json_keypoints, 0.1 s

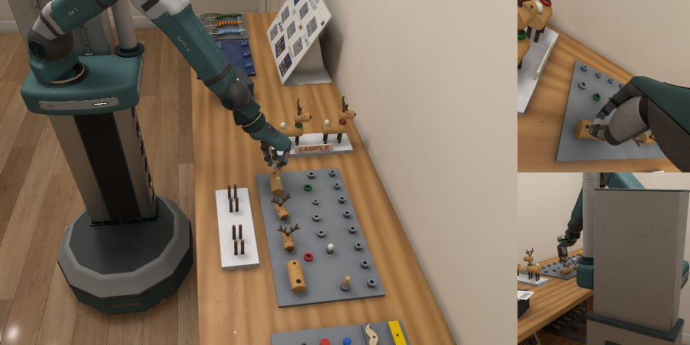R 330 573 900, -1 -1 -100, 46 89 -1, 4, tips 16 32 124, 16 58 126, 6 44 68. Base. Camera 1159 405 1707, -70 10 -71, 12 99 2
{"arm": {"points": [330.8, 573.5, 1020.4, 324.2, 562.2, 900.5, 335.0, 583.2, 900.2], "thumb": [15.6, 32.2, 124.1], "index": [16.1, 57.7, 125.5], "middle": [6.4, 43.9, 67.8]}, "base": [0.0, 0.0, 0.000]}

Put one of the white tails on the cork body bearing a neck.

{"arm": {"points": [330.0, 573.3, 1018.2, 324.7, 563.7, 898.3, 333.7, 581.6, 898.1], "thumb": [15.3, 38.5, 123.4], "index": [16.9, 52.6, 124.1], "middle": [6.3, 43.7, 68.4]}}
